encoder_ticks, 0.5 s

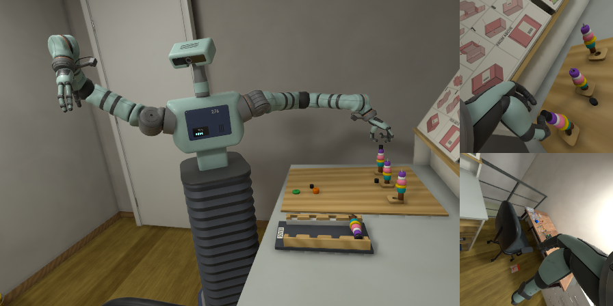R joints 39 127 -9 101 149 -92 43, 337 -420 513, 0 0 -100, 100 0 0, 81, tips 13 -10 103, 18 89 104, 3 90 105. L joints -52 71 47 89 91 -60 30, 202 730 164, 0 0 -100, -77 -64 0, 15, tips 14 -20 90, 14 -58 92, 5 -37 62. Torso joints 398. Base. Camera 1279 -111 565, -95 15 -29, 19 97 -13
2497,3488,1948,3194,3744,999,2535,81,13,-10,103,18,89,104,3,90,105,1458,2854,2584,3062,3089,1367,2392,15,14,-20,90,14,-58,92,5,-37,62,398,0,0,2048

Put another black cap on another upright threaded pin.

2500,3487,1944,3197,3742,1001,2535,81,13,-10,103,18,89,104,3,90,105,1496,2860,2564,3151,2940,1242,2750,14,14,-20,90,14,-58,92,5,-37,62,399,0,0,2048
